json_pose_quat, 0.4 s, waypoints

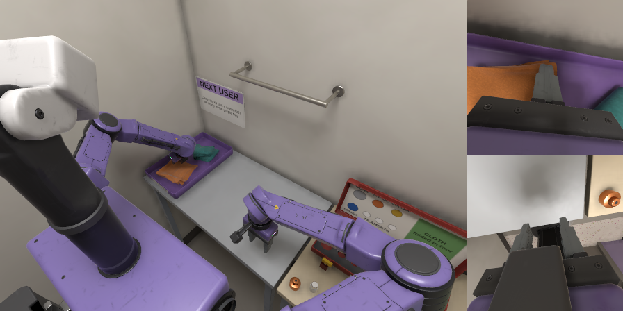R 360 -77 902, 0 0 -100, -9 -100 0, 47. L 525 527 826, 6 65 -75, 100 -9 0, 0. Base. Camera 34 -278 1638, 56 48 -68, 60 -80 -7
{"right": {"position": [0.360, -0.077, 0.902], "rotation": [0.000, 0.999, -0.047, -0.001], "gripper": 0.047}, "left": {"position": [0.525, 0.527, 0.826], "rotation": [0.237, -0.692, -0.631, -0.258], "gripper": 0.000}, "base": [0.000, 0.000, 0.000]}

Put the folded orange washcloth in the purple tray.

{"left": {"position": [0.525, 0.536, 0.826]}}
